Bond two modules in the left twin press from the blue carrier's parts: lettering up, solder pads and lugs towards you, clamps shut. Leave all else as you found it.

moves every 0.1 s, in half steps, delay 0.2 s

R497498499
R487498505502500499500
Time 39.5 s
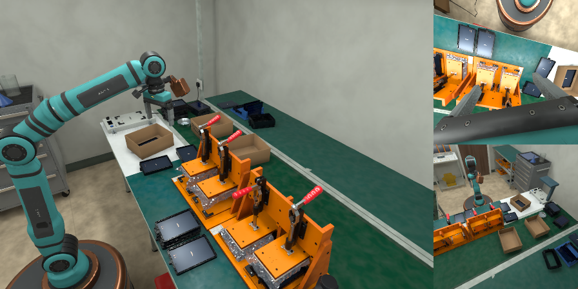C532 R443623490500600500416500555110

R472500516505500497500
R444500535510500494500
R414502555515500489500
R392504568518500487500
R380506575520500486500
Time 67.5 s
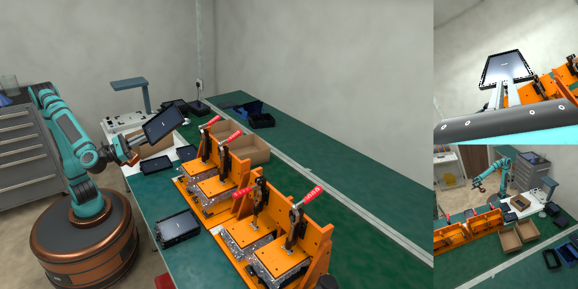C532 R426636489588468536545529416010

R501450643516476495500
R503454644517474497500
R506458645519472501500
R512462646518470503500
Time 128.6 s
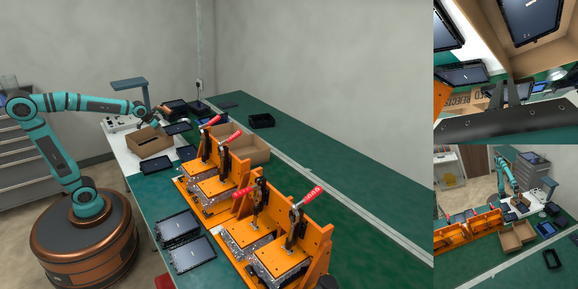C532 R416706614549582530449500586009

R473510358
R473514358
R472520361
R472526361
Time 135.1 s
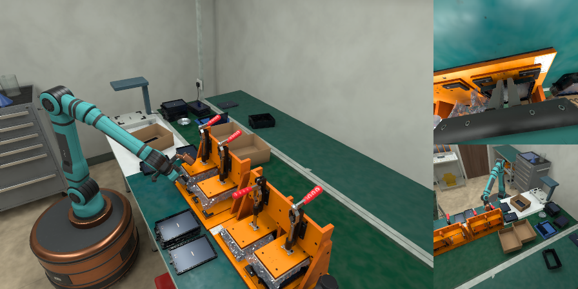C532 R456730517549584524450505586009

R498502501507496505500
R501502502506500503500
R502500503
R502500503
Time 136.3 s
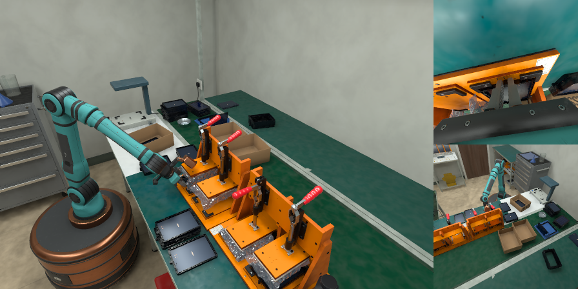C532 R457733517549582530449500586021

R498498501
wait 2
R484488493
R468476482
R444450468
R430426460498500501509
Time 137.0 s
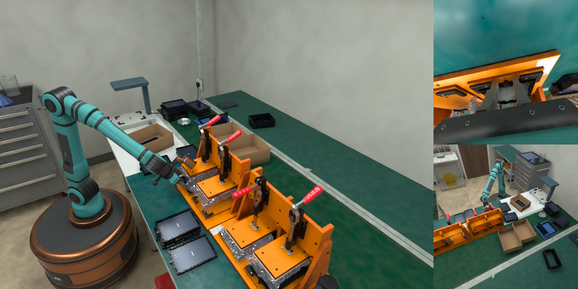C532 R457733517549582530448500586030

R437398463
R454376473498500501512
R476360486
R491354496500500500503
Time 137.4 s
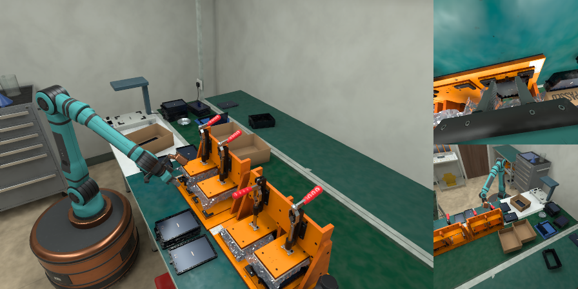C532 R447722511550582530448500586039

R503352505
R512354509
R524356516
R531358521
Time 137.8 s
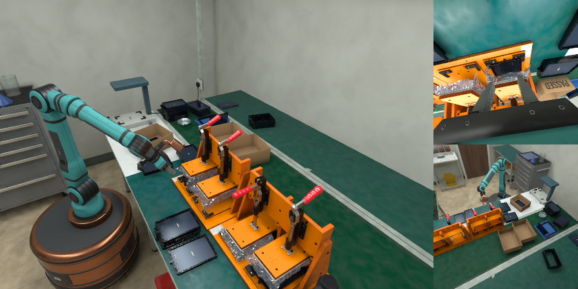C532 R445700510549582529449500586048

R538362526
R543364530
R547364533
R551366535
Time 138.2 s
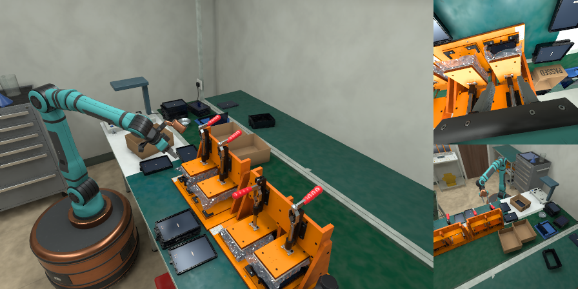C532 R450676513549582529449500586048

R556370537
R564378541
R578392549
R593414559
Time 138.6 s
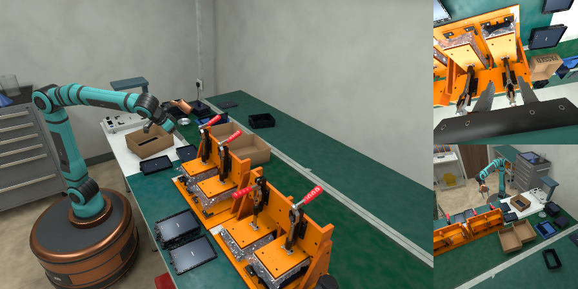C532 R458655518549582529449500586048

R607440567
R615466574
R619488576
R620504578
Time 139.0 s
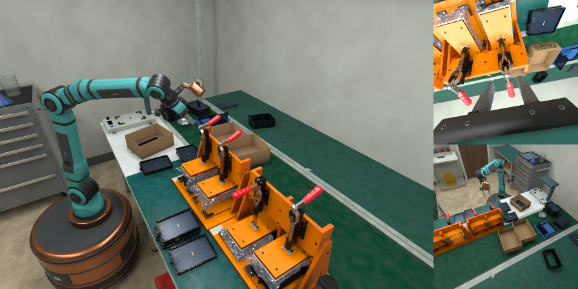C532 R473639527549582529449500586048

R614526572
R602546568
R579556551
R553554536
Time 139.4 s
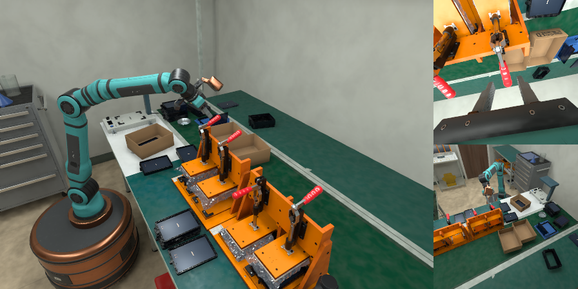C532 R493639539549582529449500586048

R528538521
R514522512
R504508507
hold
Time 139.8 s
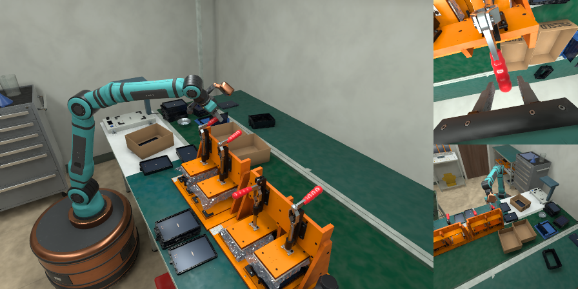C532 R504648545549582529449500586048

hold
R498498501500500500474
hold
hold
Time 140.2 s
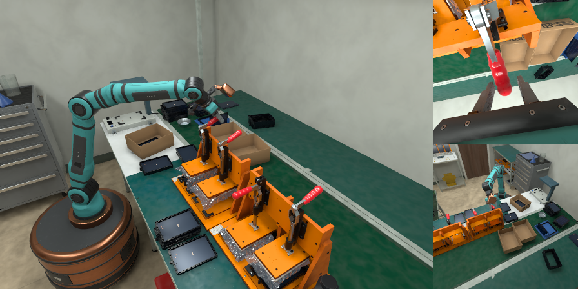C532 R505650546549582530448500586048

hold
R495496503
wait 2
R487484498
R476468491
R452448477
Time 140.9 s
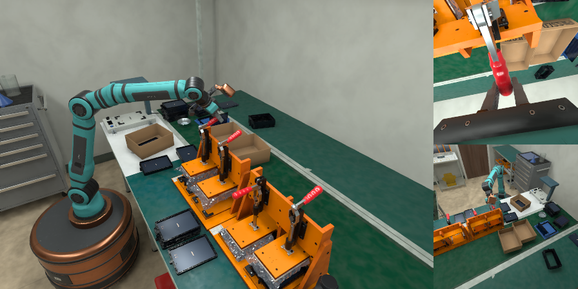C532 R506650546549582529449500586027

R430434464
R412436452
R400450445
R396472441
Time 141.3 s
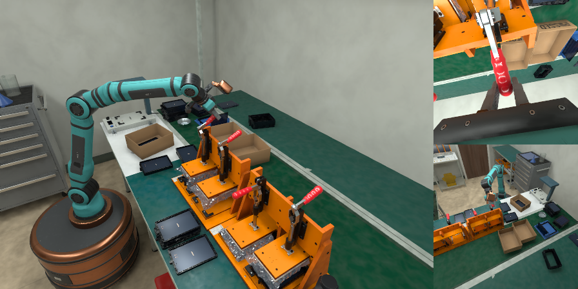C532 R501644543550582529449500586027

R393494440
R396516441
R399538443
R410558449
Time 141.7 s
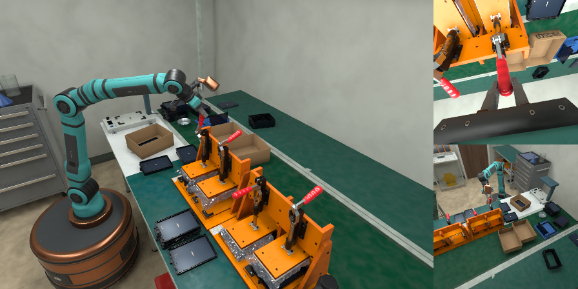C532 R485638534550581530449500586027

R420576454
R434588462
R449594472
R466588481
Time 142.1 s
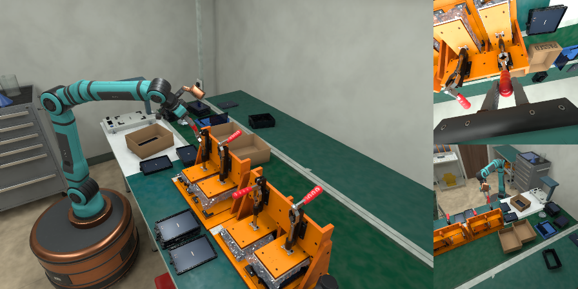C532 R469645525550581530448500586027

R480580489
R491570496
R497566499
R502560503
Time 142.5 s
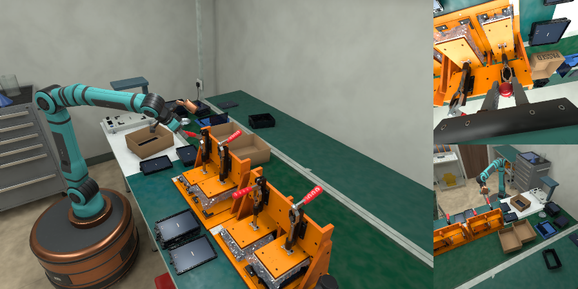C532 R463660521550582530448500586027

R506556506
R506544506
R506532506
R502516503
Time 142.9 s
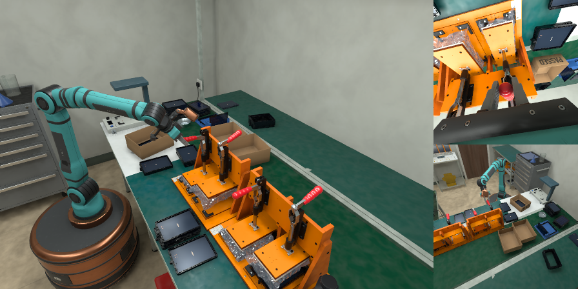C532 R463669521550582529449500586027

R502514503501500502523
hold
hold
hold
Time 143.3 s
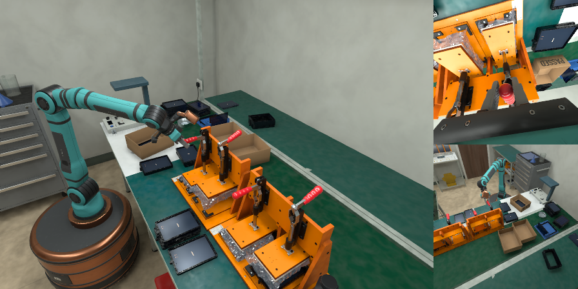C532 R463673521550582530449500586035

hold
hold
hold
R490482494
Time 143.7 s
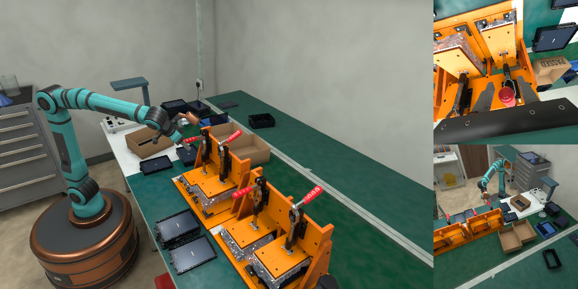C532 R464674521549582530449500586050

R480462489
R462432478
R447410478500500500497
R438414504498500504500
R433436544493500509500
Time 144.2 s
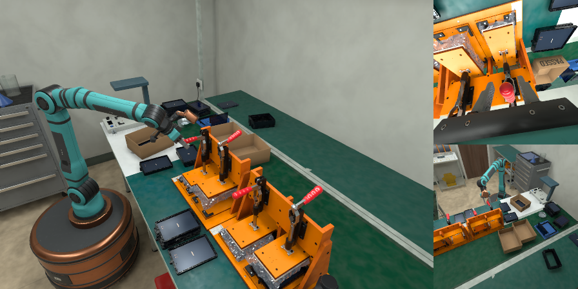C532 R461669520549582530449500586050

R438470585491500512500
R444498610490500515496
R447516624491500517500
R449522630491500517497
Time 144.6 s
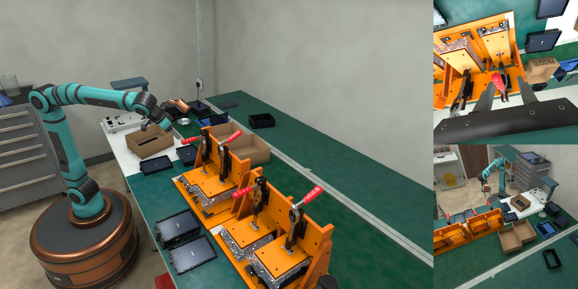C532 R451658524546584527449500586047

R450524632491500517500
R450524632491500517497
R450524632491500517500
R451524631491500517500
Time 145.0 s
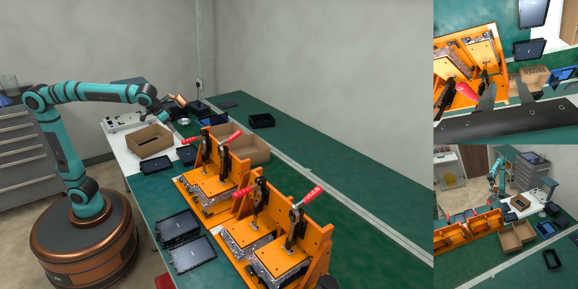C532 R444662545538590522449500586040

R457526632491500517500
R462528633491500517496
R471530636491500517500
R479530635490500515500
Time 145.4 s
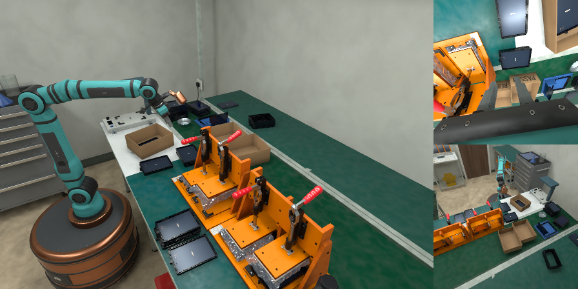C532 R436666567529594517449500586037

R492532637492500514500
R503534635494500513500
R516536634494500513500
R529536632494500513497
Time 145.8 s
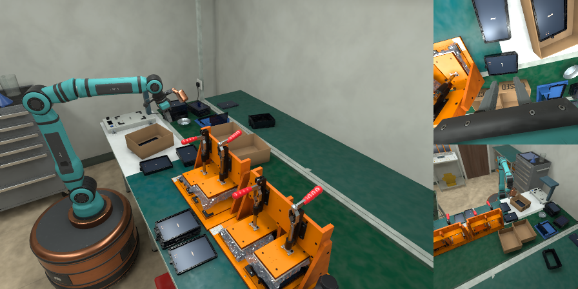C532 R433671589521597511450501586033

R540538627495500512500
R550540624497500511500
R558540619496500509500
R565540615496500509500
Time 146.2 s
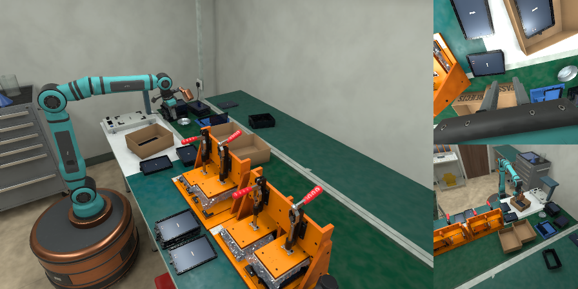C532 R437677611514599507450501586030

R571540614497500506500
R573538613497500506500
R574538610497500506500
R575540609497500506500
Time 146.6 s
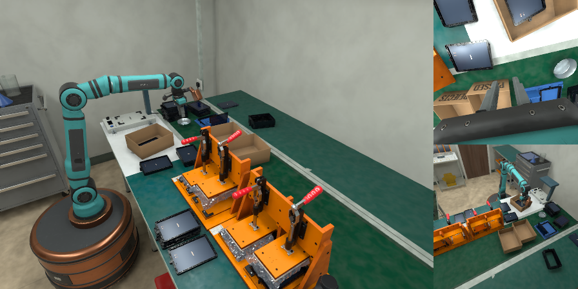C532 R448684631508600504450500586030

R575540609497500506500
R577540608497500506500
R579538607
R586538603499500505500
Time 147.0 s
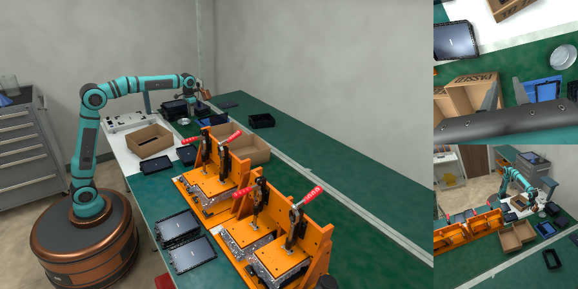C532 R461691649504600502450501586030

R590538598
R596538592499500503500
R601536585
R603532576
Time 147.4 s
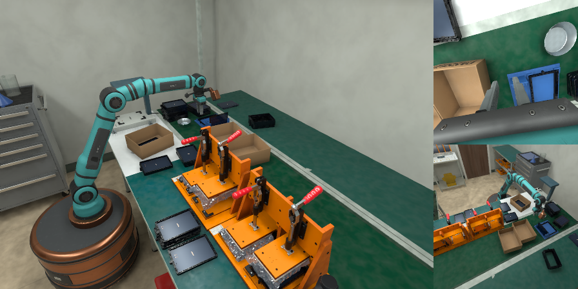C532 R475698666501600500450500586030

R595528563500500500500
R580524550
R560516535
R541510522
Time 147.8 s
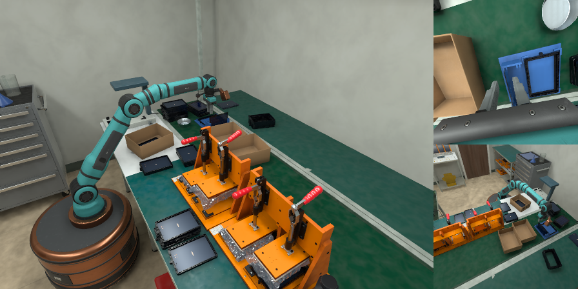C532 R492704680500600500450500586030

R523504512
R513500506
R506498503
hold
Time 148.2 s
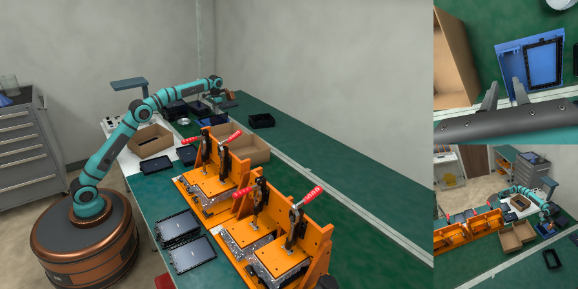C532 R500706685500600500450500586030

hold
hold
hold
hold
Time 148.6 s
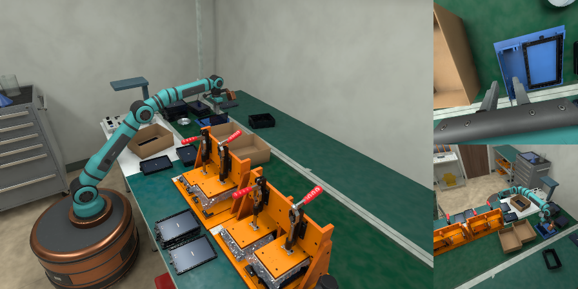C532 R501706685500600500450500586030

hold
hold
hold
R498496497
hold
R500496496
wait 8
R499510498
R499522498
R499534498
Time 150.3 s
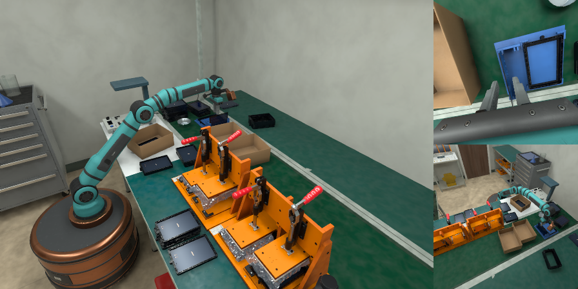C532 R501706685500600500450500586030

R499538498
R499534498501500502500
R499526498
R499516498
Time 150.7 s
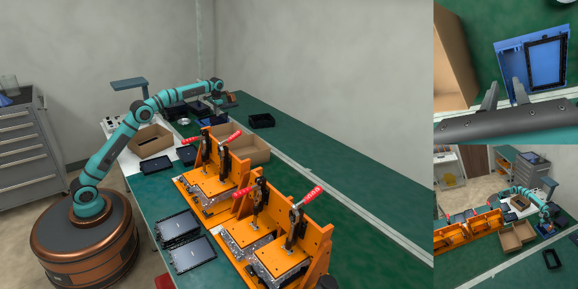C532 R502711685500600500450500586030

R499508498
hold
hold
R499498498500500500470
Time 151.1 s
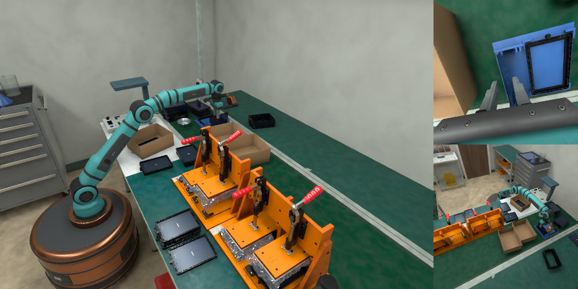C532 R502715685499600500450500586030

hold
hold
hold
hold
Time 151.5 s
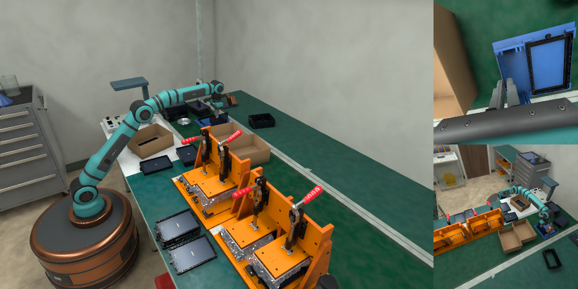C532 R502715685499600500450500586002

hold
R497480499
R497460499
R499424498
R497396499
R495378503503500501500
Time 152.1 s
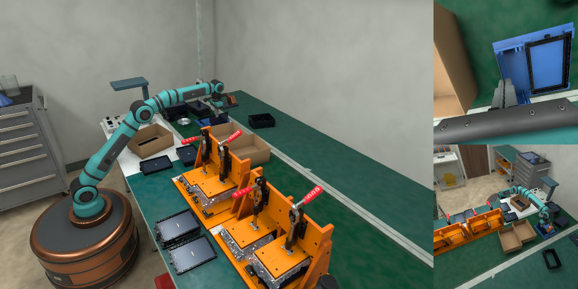C532 R502713685499600500450500586002

R489380513506500503500
R471428542517500509500
R455486570528498516500
R443536589535498521500
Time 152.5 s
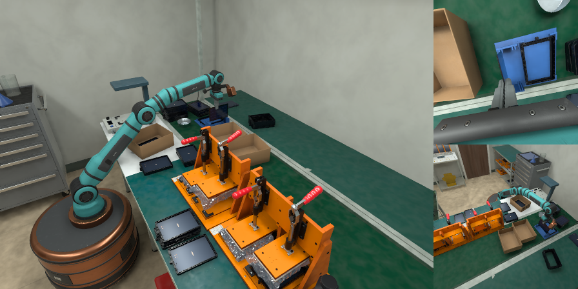C532 R501695686499600502450498586002

R443558593541500522500
R448568589544500520500
R454572580543500519500
R462564566539500514500
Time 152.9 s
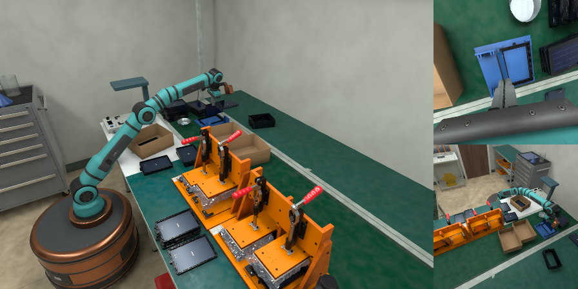C532 R494697699490598518450479584002

R470554552530500512500
R478540538523500507500
R483528526517500506500
R489514516
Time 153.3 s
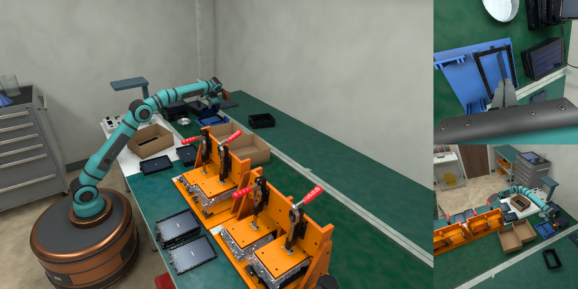C532 R488708711481590538452457577002

R493506509
R497502502503500501500
hold
hold
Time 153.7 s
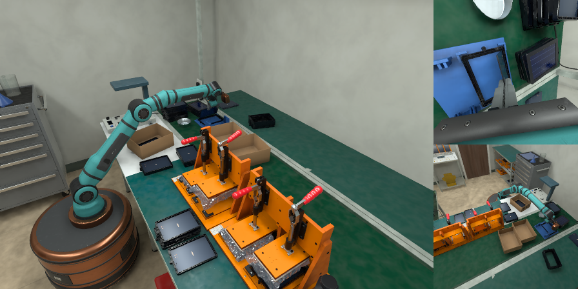C532 R486712715479587545454450573002

R499496498
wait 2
R500508500
R498518501
R495520499
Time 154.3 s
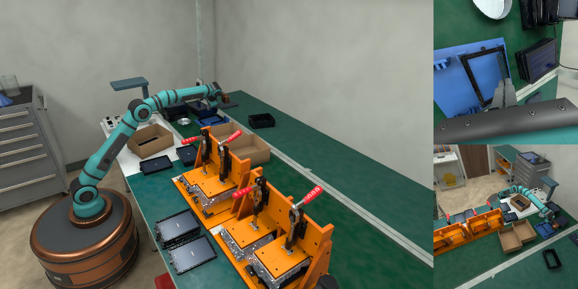C532 R486713715478586545454450573002

R492514498
R491504496500500500500
R495502499499500503500
R497502499498500504500
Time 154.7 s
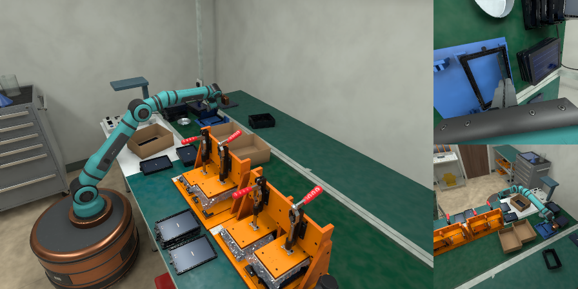C532 R485716715478586545454450573002

R501502502497500506500
R501500502497500506500
R500500504
R499502505498500504500
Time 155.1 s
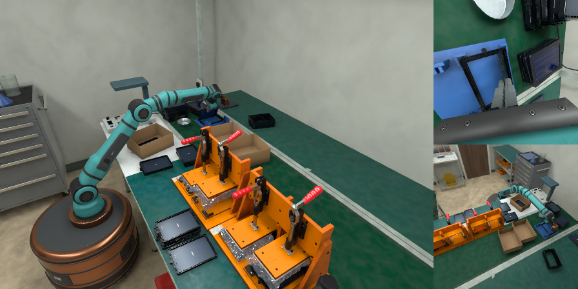C532 R485717715477586544455450574002

R497502506498500501540
R498498504500500500540
R498496501500500500531
R499496498
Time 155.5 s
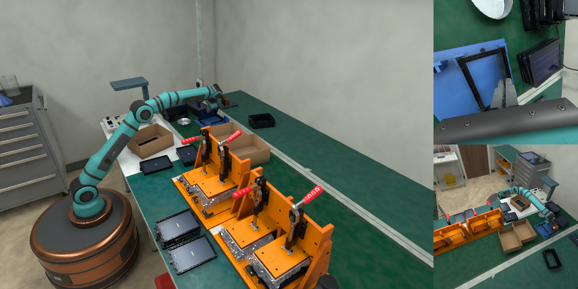C532 R485718716475587543456450575014

hold
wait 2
R501504495496500498500
R505510488493500495500
R509518483488500491500
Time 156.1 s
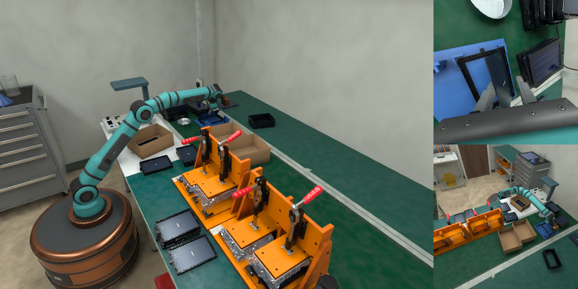C532 R485718716475587543456450575045

R511522480485500490500
R513524479482500490500
R513528479482500490500
R512528481482500490500
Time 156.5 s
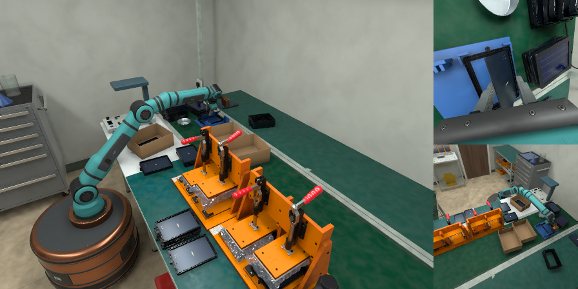C532 R486720714478590538454456577045

R510530482482500490500
R509528483482500490500
R507528484484500489500
R505524485484500489500
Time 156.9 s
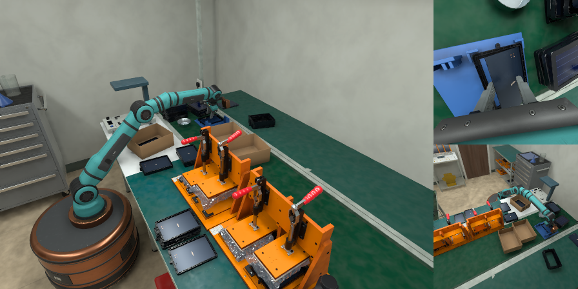C532 R488726711483594529452467581045

R505522488485500490500
R503520489485500490500
R502520492486500492500
R500514493486500492500
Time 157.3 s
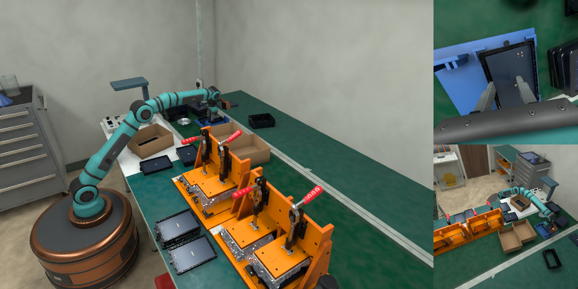C532 R489730709489597520451477584045

R501510495489500493500
R503506494489500493500
R503502494491500493500
R503498494493500495500
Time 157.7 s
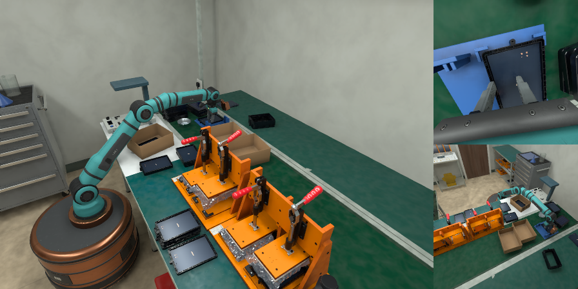C532 R490733708493599512450486585045

R500492493493500495500
R491474496491500489500
R478458501493500481494
R461458500503500470500
